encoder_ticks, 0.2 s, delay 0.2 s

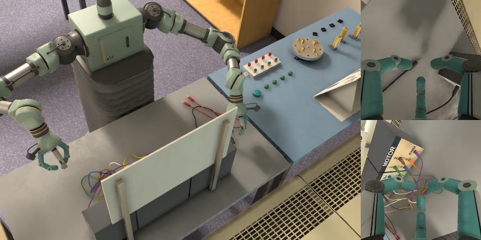R joints 68 82 -49 113 110 -91 -132, 490 -450 1090, 55 8 -83, -82 -13 -56, 27, tips 0 -21 132, 18 11 133, -18 11 132. L joints 61 49 -60 90 84 -74 -142, 645 294 916, 53 -21 -82, 79 -25 57, 37, tips 0 28 133, 22 -13 133, -22 -13 133. Torso joints 381. Base. Camera 1300 -537 2317, -49 37 -79, 57 82 3
2820,2985,1489,3332,3295,1008,545,27,0,-21,132,18,11,133,-18,11,132,2738,2609,1364,3069,3000,1210,437,37,0,28,133,22,-13,133,-22,-13,133,381,0,0,2048

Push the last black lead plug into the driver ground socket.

2820,2985,1490,3333,3295,1008,546,27,0,-21,132,18,11,133,-19,11,133,2703,2600,1359,3065,2936,1250,433,29,0,23,132,18,-10,131,-18,-10,131,381,0,0,2048
